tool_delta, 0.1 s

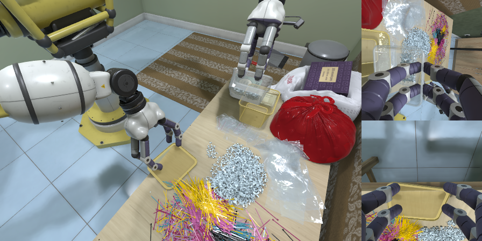R -119 645 373, 28 94 -20, 58 0 81, 102, tips 29 -63 235, 29 64 234, -29 63 235, -29 -63 235. L 224 399 540, -29 71 -65, -37 -71 -60, 0, tips 29 11 233, 29 -10 233, -29 -11 233, -29 10 233. Camera 1080, -6 77 64, 100 7 0

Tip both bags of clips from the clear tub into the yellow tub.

R500500500500500500501t501500500i500500500m500500500r500500500 L530500505482502498500t500475487i500538478m500538478r500462478
